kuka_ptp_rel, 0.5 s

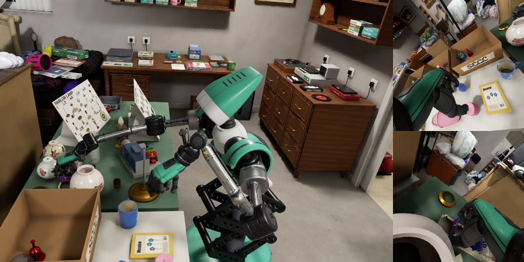R joints 97 15 -74 39 46 -56 43, 818 -180 796, 11 -2 -99, 97 -20 11, 36, tips 15 11 125, 15 81 125, 7 43 74, -10 40 66, -22 39 59. L joints 80 70 -18 118 78 -106 35, 479 325 1045, 0 -1 -100, -100 -1 0, 37, tips 15 -11 124, 15 -83 126, 6 -43 74, -10 -40 66, -21 -39 60. Torso joints 127. Base. Camera 682 1109 1701, -32 -83 -46, -94 32 8

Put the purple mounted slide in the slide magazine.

R: PTP_REL {A1 0.05, A2 -0.18, A3 0.05, A4 -0.40, A5 0.07, A6 0.13, A7 -0.21}
R: GRIP(27.8)
R: SET_thumb({thumb_x -0.1, thumb_y 3.3, thumb_z -0.5})
R: SET_index({index_x 0.4, index_y -5.4, index_z -0.4})
L: GRIP(37.3)
